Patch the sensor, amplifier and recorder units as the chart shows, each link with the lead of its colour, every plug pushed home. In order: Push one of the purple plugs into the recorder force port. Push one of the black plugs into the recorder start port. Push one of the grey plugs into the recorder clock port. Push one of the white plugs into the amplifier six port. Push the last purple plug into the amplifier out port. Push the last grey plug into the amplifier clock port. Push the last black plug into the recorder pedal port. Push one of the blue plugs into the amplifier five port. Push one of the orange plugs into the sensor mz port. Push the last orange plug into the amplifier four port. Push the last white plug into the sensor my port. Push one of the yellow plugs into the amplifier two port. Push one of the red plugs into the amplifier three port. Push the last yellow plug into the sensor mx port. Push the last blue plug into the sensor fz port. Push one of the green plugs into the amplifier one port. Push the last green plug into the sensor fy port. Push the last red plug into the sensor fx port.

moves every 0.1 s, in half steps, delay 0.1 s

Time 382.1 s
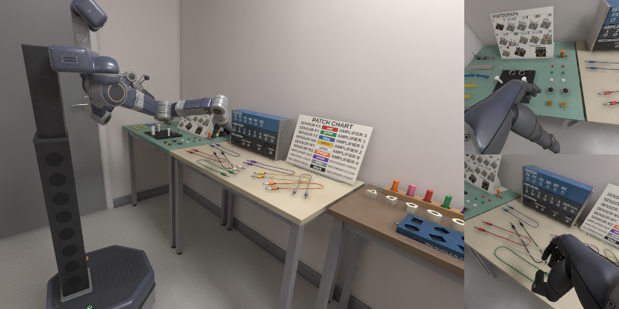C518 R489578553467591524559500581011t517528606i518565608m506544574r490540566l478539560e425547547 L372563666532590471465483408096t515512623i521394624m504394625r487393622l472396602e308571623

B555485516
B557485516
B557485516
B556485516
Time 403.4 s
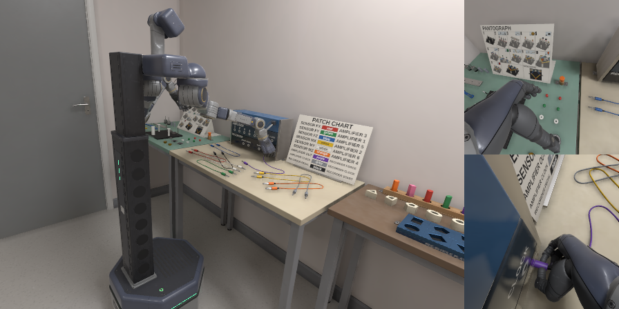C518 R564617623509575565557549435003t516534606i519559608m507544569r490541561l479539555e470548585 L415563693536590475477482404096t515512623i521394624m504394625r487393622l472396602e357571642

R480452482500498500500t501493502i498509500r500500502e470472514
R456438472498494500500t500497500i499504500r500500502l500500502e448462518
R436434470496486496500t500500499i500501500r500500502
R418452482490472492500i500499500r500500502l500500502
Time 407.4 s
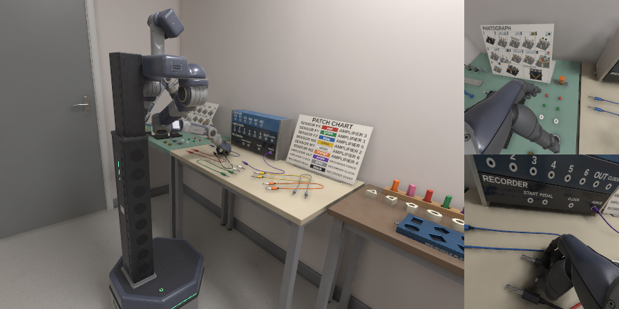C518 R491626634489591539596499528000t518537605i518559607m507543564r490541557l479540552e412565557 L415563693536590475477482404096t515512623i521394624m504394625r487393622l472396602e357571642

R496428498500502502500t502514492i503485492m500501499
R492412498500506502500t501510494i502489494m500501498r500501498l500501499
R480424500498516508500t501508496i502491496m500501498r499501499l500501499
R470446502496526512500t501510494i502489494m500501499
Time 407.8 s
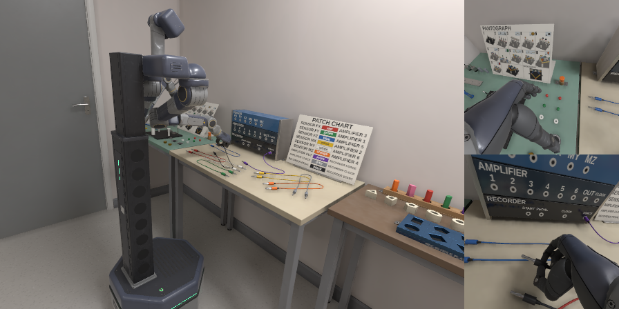C518 R489610635489591540598503522001t518536605i518559607m507545562r490542555l478542551e407555561 L415563693536590475477483404096t515512623i521394624m504394625r487393622l472396602e357571642

R464464504498532514500t501513493i502488493r500501500
R462474504498534516500t502515491i503486491m500500501r500501500
R462480502498534516500t502517490i504484490
R464484502500532514500t502516490i503485490
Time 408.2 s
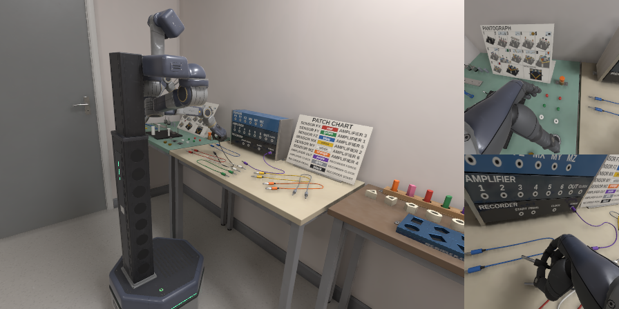C518 R481603636488590541599514497001t518536605i518559607m507545562r490543555l478542550e403544562 L415563693536590475477482404096t515512623i521394624m504394625r487393622l472396602e357571642

R462488502502532514500t502514492i503486492
R460492504502534516500t501510495i502490495m500500499r500501499
R462496504504534516500t501507496i501493496e498482504
R464500504504532514500e498484504
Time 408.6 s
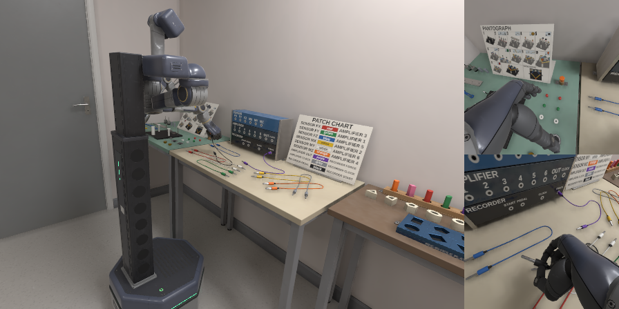C518 R472601637489588546593525472001t518536605i519559607m507545562r490544555l478542550e401541561 L415563693536590475477482404096t515512623i521394624m504394625r487393622l472396602e357571642

R462504504506532514500m500500501r500500501e498490502
R462506502506532514500
R462510502506532514500
R462512504508534514500
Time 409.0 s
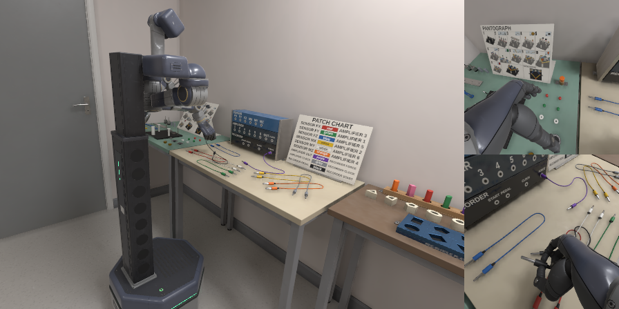C518 R464603639493585552580536452001t518536605i519559607m507545563r490544556l478542550e401540561 L415563693536590475477482404096t515512623i521394624m504394625r487393622l472396602e357571642

R462516504510534514500
R464518502510532512500
R466516502508528512500
R470512502508524510500
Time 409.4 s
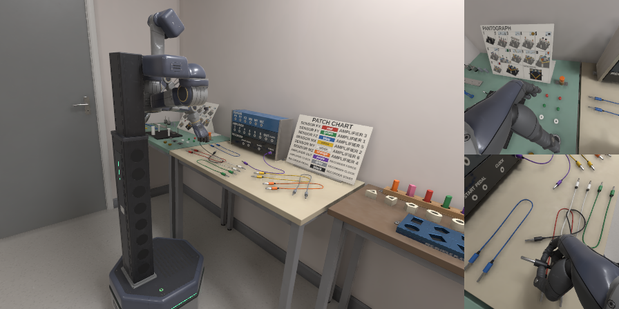C518 R456607641498581559562547437001t518536605i519559607m507545563r490544556l478542550e400541560 L415563693536590475477482404096t515512623i521394624m504394625r487393622l472396602e357571642

R484506500506514504500e500496502
R496502498502504502500
hold
Rt501509496i501491496
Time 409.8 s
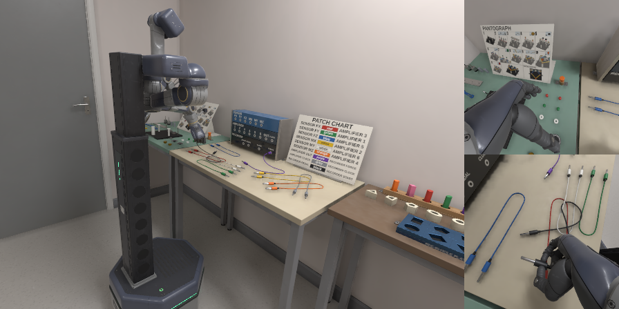C518 R454608641500579561557550435001t518536605i519559607m507545563r490544556l478542550e400540560 L415563693536590475477482404096t515512623i521394624m504394625r487393622l472396602e357571642

hold
hold
hold
hold
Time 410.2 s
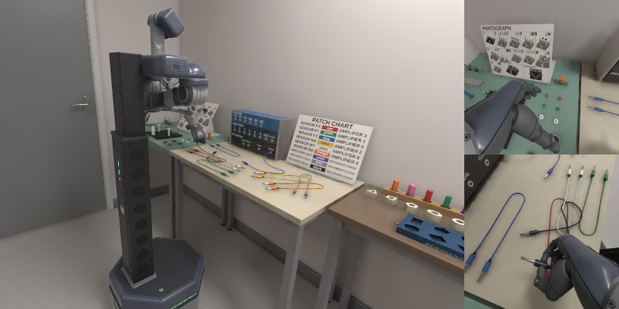C518 R454608641500579561557550435001t517536605i518559607m507545563r490544556l478542550e400540560 L415563693536590475477482404096t515512623i521394624m504394625r487393622l472396602e357571642

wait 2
B505497500
B515490500
R504500498500500500500 B528483501
B538476501
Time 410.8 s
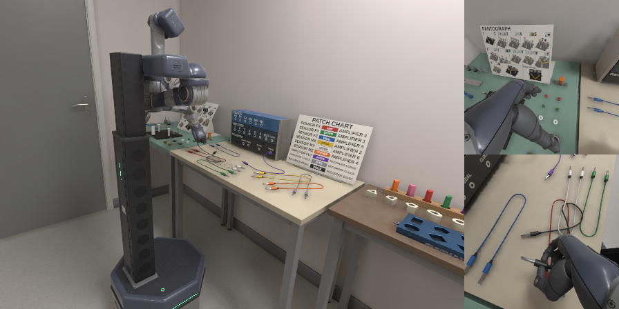C518 R458607642501579561557549435001t517536605i518559607m507545563r490544556l478542550e408540562 L419563694537590475477483404096t515512623i521394624m504394625r487393622l472396602e365571643

B545472501
B548469501
B548470501
B544473501
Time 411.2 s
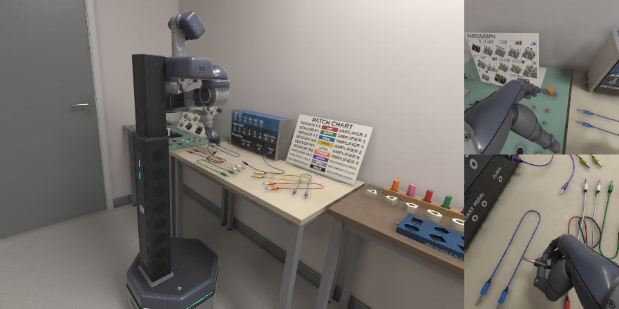C518 R483608646500580561557550435001t517536605i518559607m507545563r490544556l478542550e432540566 L444563698536590475477482404096t515512623i521394624m504394625r487393622l472396602e389571647

B536477501
B526483501
B515491500
hold
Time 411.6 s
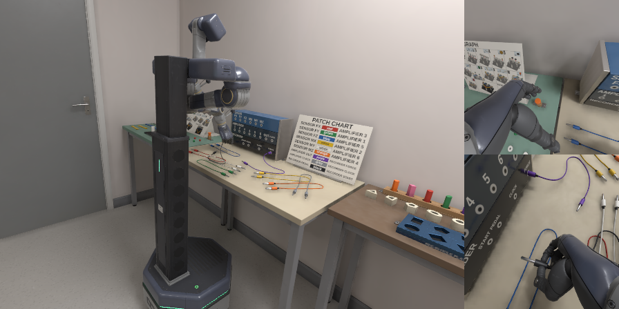C518 R500608649500580561557550435001t517536605i518559607m507545563r490544556l478542550e446540568 L461563701536590475478482404096t515512623i521394624m504394625r487393622l472396602e403571649

hold
hold
hold
hold
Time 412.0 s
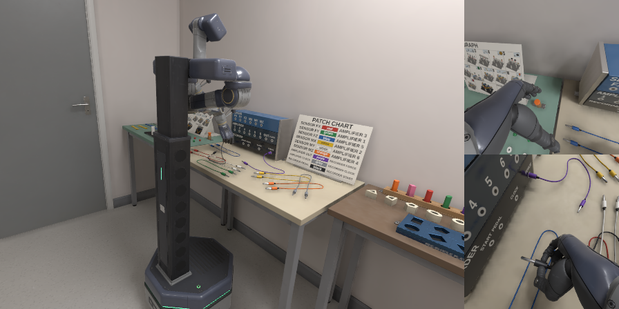C518 R498607649500579561558549435001t517536605i518559607m507545563r490544556l478542550e446540568 L459563701536590475478483404096t515512623i521394624m504394625r487393622l472396602e403571650

hold
hold
hold
R514514514 L498498496
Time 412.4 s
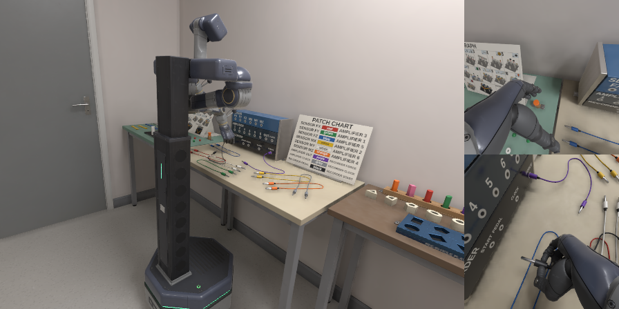C518 R500608649500580561557550435001t517536605i518559607m507545563r490544556l478542550e446540568 L461563701536590475478482404096t515512623i521394624m504394625r487393622l472396602e403571650

R534532532
R550542544502500500500
R554540548t502512495i502490495l500500501e558518550
R548526538t502510495i502491495
